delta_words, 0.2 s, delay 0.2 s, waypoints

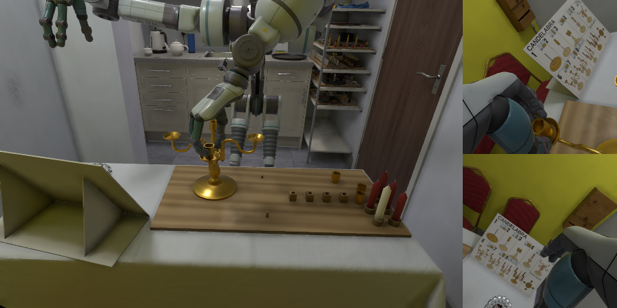R -469 79 900, 0 100 0, -16 0 -99, 119, tips 21 -14 152, 30 130 154, 6 130 155. L -53 325 682, 1 100 4, 73 -3 68, 31, tips 22 -33 153, 33 -83 154, 9 -84 154. Base. Camera 565, 1 46 89, 100 -1 0

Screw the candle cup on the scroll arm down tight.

R left 1 tipaway 0i500500500m500500500 L left 2 ccw 20 tipright 1 close 1t500501501i500500500m500500500 B500500500
